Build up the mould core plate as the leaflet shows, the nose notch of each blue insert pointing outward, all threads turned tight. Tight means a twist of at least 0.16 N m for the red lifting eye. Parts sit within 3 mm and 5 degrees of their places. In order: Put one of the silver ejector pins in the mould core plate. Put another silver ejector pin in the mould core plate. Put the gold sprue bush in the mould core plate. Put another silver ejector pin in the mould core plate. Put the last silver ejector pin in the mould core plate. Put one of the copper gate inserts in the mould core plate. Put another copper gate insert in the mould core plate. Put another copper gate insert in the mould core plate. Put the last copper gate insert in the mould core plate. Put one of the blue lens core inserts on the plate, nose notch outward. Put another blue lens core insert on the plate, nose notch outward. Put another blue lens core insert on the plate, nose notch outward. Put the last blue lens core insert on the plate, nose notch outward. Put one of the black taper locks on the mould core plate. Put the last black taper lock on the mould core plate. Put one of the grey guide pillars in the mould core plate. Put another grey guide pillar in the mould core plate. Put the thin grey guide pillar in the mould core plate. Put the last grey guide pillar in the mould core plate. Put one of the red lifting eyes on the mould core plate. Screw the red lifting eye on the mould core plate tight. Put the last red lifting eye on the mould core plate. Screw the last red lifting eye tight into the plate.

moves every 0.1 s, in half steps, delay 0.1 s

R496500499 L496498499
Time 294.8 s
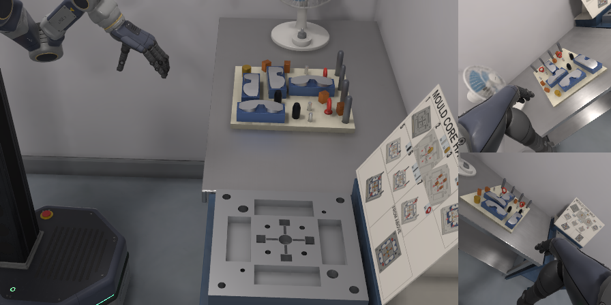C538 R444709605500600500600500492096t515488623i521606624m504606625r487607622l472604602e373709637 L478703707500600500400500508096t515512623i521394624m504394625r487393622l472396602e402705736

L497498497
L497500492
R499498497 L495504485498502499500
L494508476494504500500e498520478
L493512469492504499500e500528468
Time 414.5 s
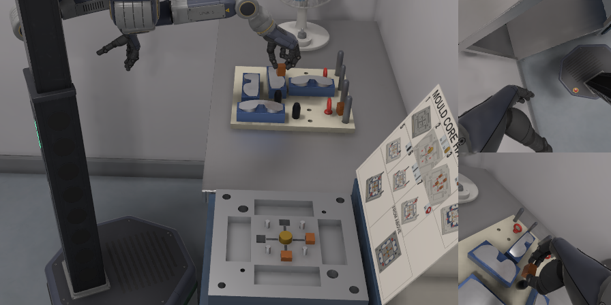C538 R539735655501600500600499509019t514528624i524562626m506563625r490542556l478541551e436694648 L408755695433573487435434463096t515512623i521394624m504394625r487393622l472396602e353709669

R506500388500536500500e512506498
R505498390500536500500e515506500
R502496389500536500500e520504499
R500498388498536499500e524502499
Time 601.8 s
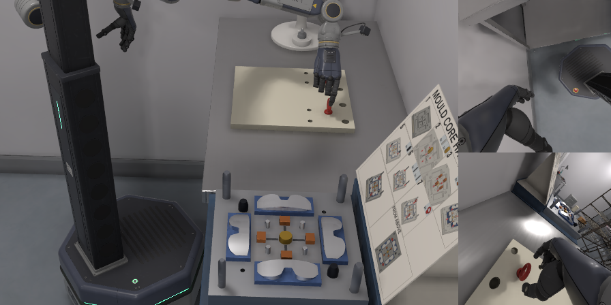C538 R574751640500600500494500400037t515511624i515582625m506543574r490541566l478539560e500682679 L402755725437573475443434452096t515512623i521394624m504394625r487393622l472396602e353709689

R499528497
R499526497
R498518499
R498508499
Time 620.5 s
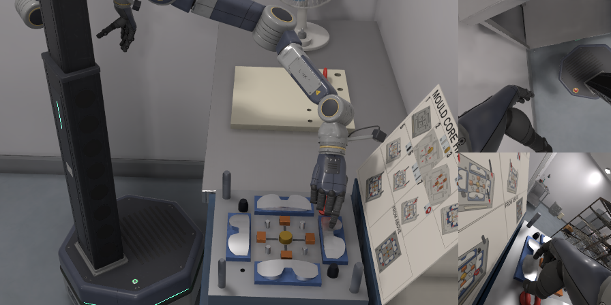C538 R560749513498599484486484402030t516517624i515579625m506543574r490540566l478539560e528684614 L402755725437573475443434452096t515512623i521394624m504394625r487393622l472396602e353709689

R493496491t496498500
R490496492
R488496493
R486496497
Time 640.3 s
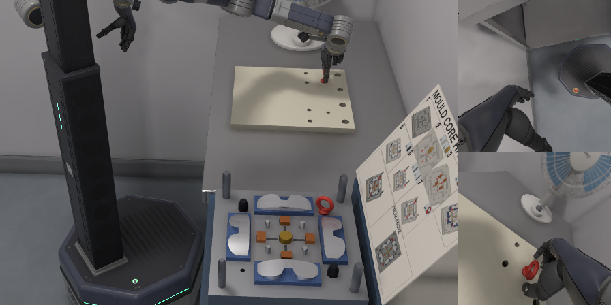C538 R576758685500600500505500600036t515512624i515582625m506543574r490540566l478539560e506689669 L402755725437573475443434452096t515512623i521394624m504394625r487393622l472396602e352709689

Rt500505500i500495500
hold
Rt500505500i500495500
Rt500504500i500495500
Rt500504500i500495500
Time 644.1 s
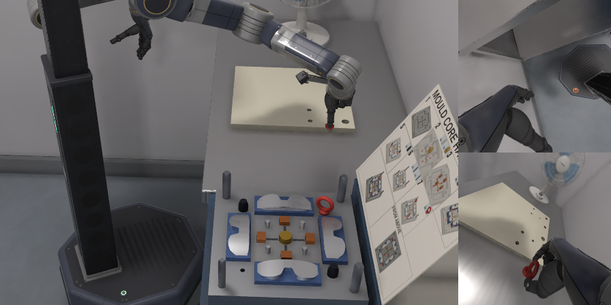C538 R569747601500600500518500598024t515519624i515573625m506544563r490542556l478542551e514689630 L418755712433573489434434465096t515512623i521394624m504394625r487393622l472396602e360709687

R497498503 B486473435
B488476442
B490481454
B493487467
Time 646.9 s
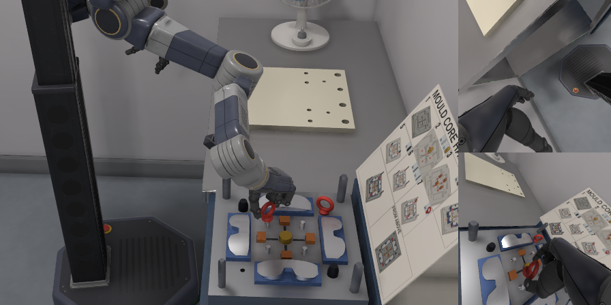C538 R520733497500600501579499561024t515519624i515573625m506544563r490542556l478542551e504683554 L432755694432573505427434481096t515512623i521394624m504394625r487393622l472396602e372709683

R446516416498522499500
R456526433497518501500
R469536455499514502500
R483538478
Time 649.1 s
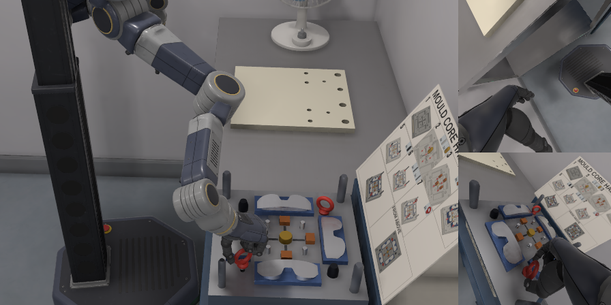C538 R509746478499600499588502547024t515519624i515573625m506544563r490542556l478542551e494687537 L432755694432573505427434481096t515512623i521394624m504394625r487393622l472396602e372709683

R497504503
R499502502
R497502501
R497504501
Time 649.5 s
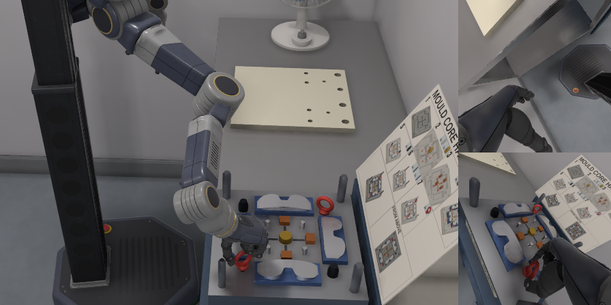C538 R509747479499600499588502547024t515519624i515573625m506544563r490542556l478542551e494687537 L432755693432573505427434481096t515512623i521394624m504394625r487393622l472396602e372709683

R497504501
R499504502
R499502504
R497500503
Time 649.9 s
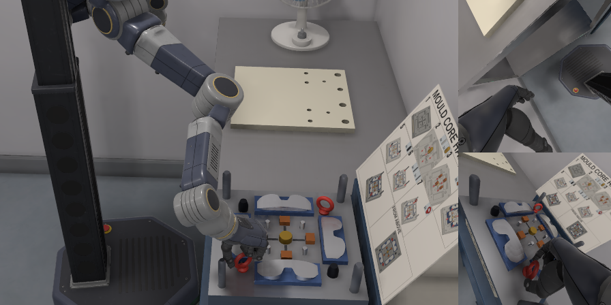C538 R509749478499600499588502547024t515519624i515573625m506544563r490542556l478542551e493688537 L432755693432573505427434481096t515512623i521394624m504394625r487393622l472396602e372709683

hold
hold
R497500503499500502500t501510498i501490498
Rt501500500i500500501
Rt500498500i500501500
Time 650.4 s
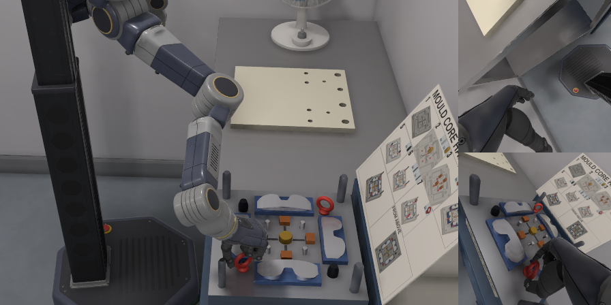C538 R509749479498600498588502547025t514519624i515573625m506544563r490542556l478542551e494688537 L432755693432573505427434481096t515512623i521394624m504394625r487393622l472396602e372709683

Rt500497500i500503500
R499498502t500496500i500503499
Rt500496500i500505500m500499503r500499502l500499501
Rt500498500i500503500m500499506r500497503l501498505
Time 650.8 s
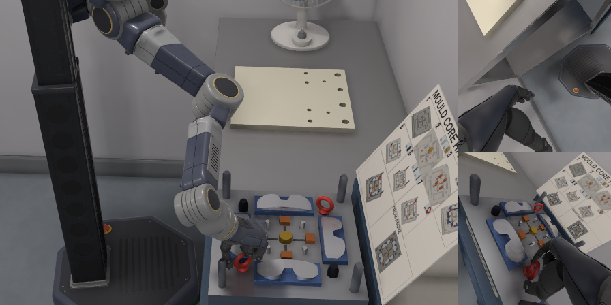C538 R509749479498600499588503547030t514515624i515577625m506544563r490542556l478542551e494688537 L432755693432573505427434481096t515512623i521394624m504394625r487393622l472396602e372709683

Rt501499500i500502500m500500507r500499506l500498503
R496496505501504496500t501500500m500500506r500499504l501498506e504494501
R495494513504514491500m500500505r500500503e509494510
R498494521505520487500m500500504r500500502l501499504
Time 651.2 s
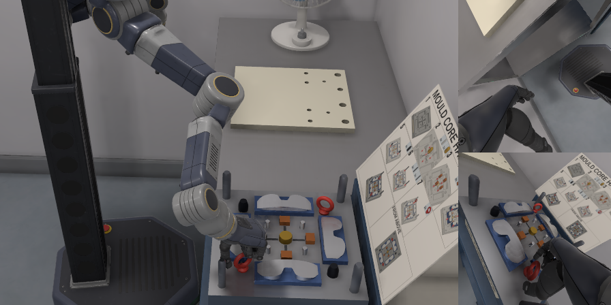C538 R508749479500600500590500544033t515514624i515579625m506544571r490540562l478539556e494688538 L432755693432573505427434481096t515512623i521394624m504394625r487393622l472396602e372709683

R503494529506520485500r500500502
R515494528506520485500r500500502
R530494516505522487500m500500501r500500502l500500501
R538496507504522489500r500500502
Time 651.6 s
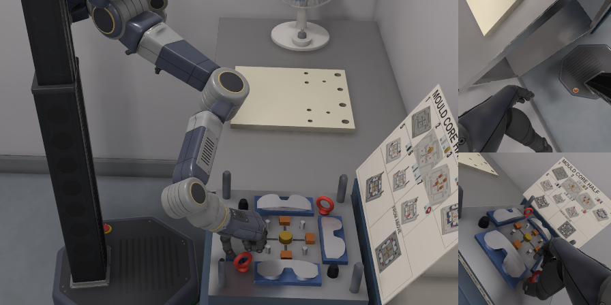C538 R511748484511599503595489529033t515514624i515579625m506544574r490540564l479539559e497688543 L432755694432573505427434481096t515512623i521394624m504394625r487393622l472396602e372709683

R540498501502522494500
R538498492499522497500
R530498478498522499500e511484504
R519498464500520500500
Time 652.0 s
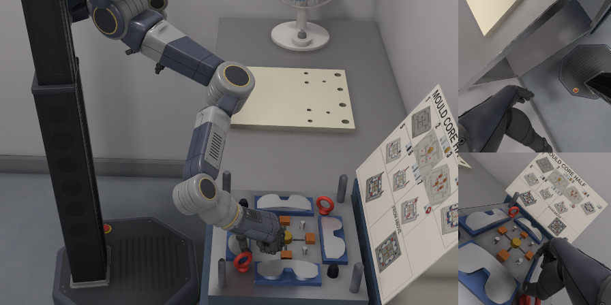C538 R521748483515599502598485512033t516513624i515579625m506544574r490540566l479539560e500687547 L432755694432573505427434481096t515512623i521394624m504394625r487393622l472396602e372709683

R503496454500520500500
R486498454497522501500t495501500
R469500459497522501500t493500500
R454502475498522499500t493497500
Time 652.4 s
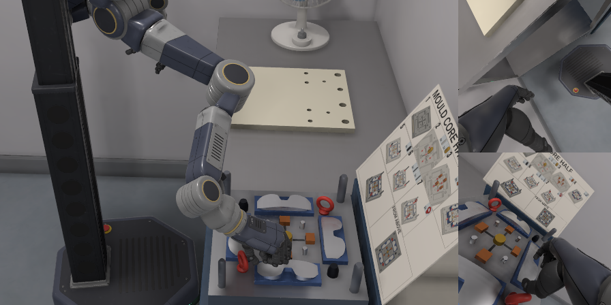C538 R522747475515599500599485496028t518518624i515579625m506544574r490540566l479539560e500684545 L432755694432573505427434481096t515512623i521394624m504394625r487393622l472396602e372709683

R448502494500522500500t495495500
R457500515500522500500t498494500e513498522
R473500530500522500500t501494500
R490500537500520500500t503494500
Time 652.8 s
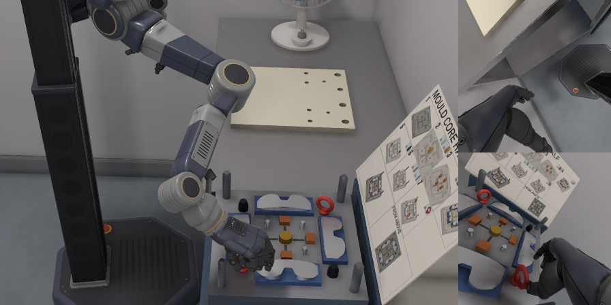C538 R513748474515599497596485479030t510516624i515579625m506544574r490540566l479539560e501684546 L432755693432573505427434481096t515512623i521394624m504394625r487393622l472396602e372709683

R507500537500520500500t504495500
R519498527500522500500t505497500
R531498515500522500500t506499500
R536498497500522500500t507501501
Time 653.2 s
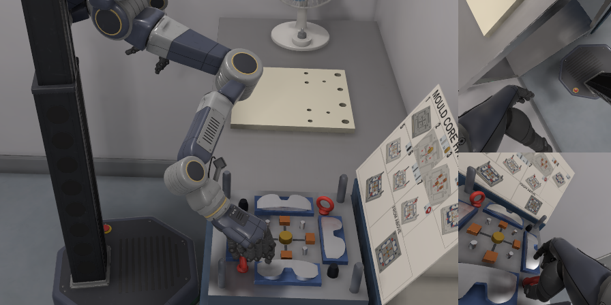C538 R515748480514599494592485463037t511509624i515579625m506544574r490540566l479539560e505684557 L432755694432573505427434481096t515512623i521394624m504394625r487393622l472396602e372709683

R536498480500522500500t506504501e510482513
R525498465498522499500t504506501e506482496
R507498455498522499500t501508500
R488496454500520500500t499507500
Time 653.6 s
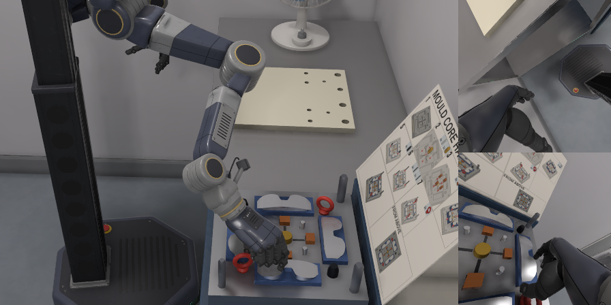C538 R521748475513599492584485448036t519510625i515579625m506544574r490540566l479539560e507681560 L432755694432573505427434481096t515512623i521394624m504394625r487393622l472396602e372709683

R472496463500518500500t497506499
R458500477498512499500t494504499
R450502495t492500500e496504490
R451502515499500502500t491496500
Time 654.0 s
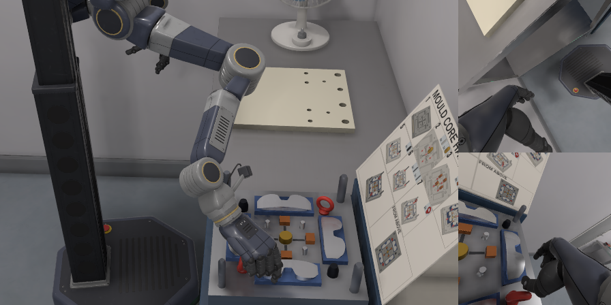C538 R517748468512599491578485439024t520522624i515579625m506544574r490540566l479539560e506681557 L432755694432573505427434481096t515512623i521394624m504394625r487393622l472396602e372709683

R461502532t494492500
R485500542t498492500
R506498543t500492500
R512500535t502493501
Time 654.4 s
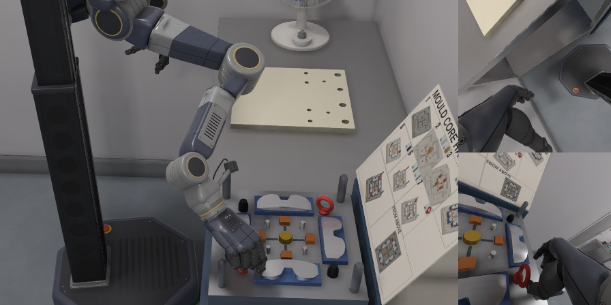C538 R510748474512599491578485439030t510517624i515579625m506544574r490540566l479539560e507682560 L432755693432573505427434481096t515512623i521394624m504394625r487393622l472396602e372709683

R506500517t504495501
Rt505497501
Rt506500501
Rt505502500
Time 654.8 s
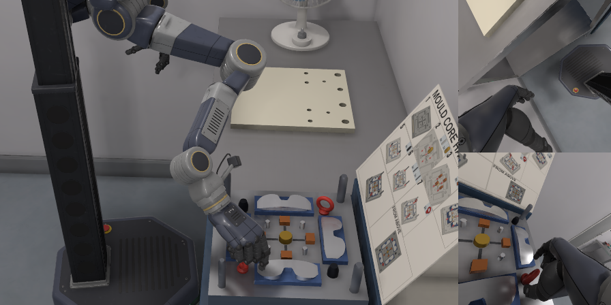C538 R512748477512599491578485439037t512510624i515579625m506544574r490540566l479539560e508682564 L432755694432573505427434481096t515512623i521394624m504394625r487393622l472396602e372709683

Rt505503500
R503498503t504504500
R519498506t504505500e505490509
R534498507t503506500e507486514
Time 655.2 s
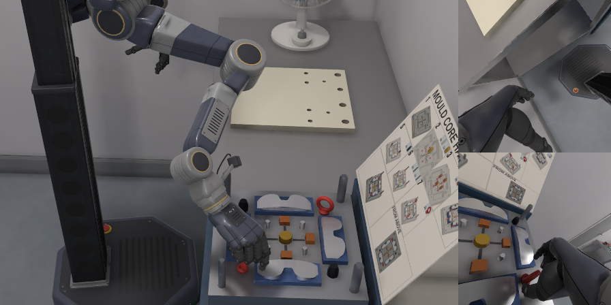C538 R512748477511599491578485439037t515510625i515579625m506544574r490540566l479539560e508682564 L432755694432573505427434481096t515512623i521394624m504394625r487393622l472396602e372709683

R536498495t502507500e505488504
R533498481
R518498466t500507500
R499498459
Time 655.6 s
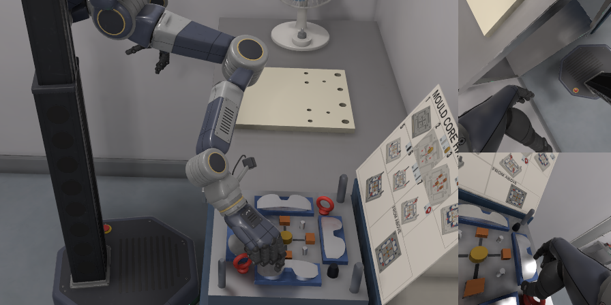C538 R521748476512599491578485439033t519514625i515579625m506544574r490540566l479539560e508680565 L432755694432573505427434481096t515512623i521394624m504394625r487393622l472396602e372709683

R481500460t496503499
R465500469t494501499
R454500486t493499499e492504477
R452500502t493496500e496502490
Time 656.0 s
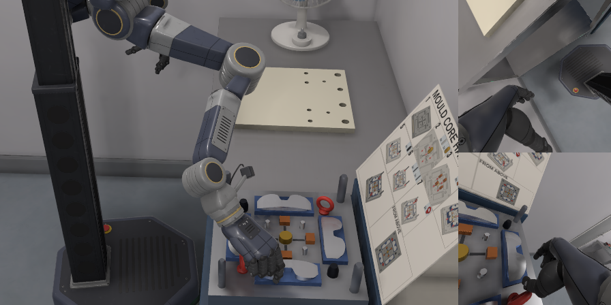C538 R518748468512599491578485439025t519522624i515579625m506544574r490540566l479539560e507681557 L432755694432573505427434481096t515512623i521394624m504394625r487393622l472396602e372709683

R457502521t494493500e500506506
R469502535t497491501e504506521
R487502542t499491501e508504533
R508500544t502492501e510500540
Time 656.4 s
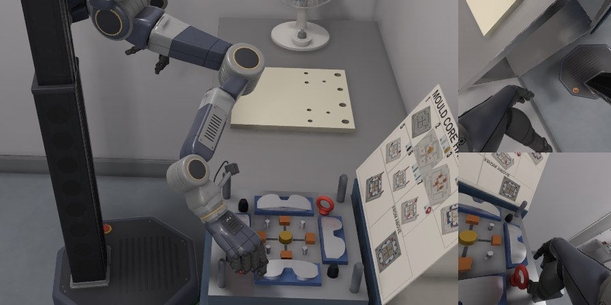C538 R510748472512599491578485439029t510517624i515579625m506544574r490540566l479539560e507681558 L432755693432573505427434481096t515512623i521394624m504394625r487393622l472396602e372709683

R525498534t504494500e509496536
R536500519t505496500e507492525
R537500500t506499500e505490509
R535498484t507502501
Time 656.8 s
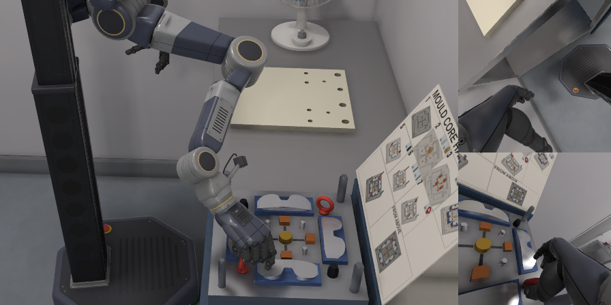C538 R516749478511599491578485439038t511508624i515579625m506544574r490540566l479539560e508680565 L432755694432573505427434481096t515512623i521394624m504394625r487393622l472396602e372709683

R523498468t506505501
R507498460t504507501
R487498462t500508500
R471498469t498507500
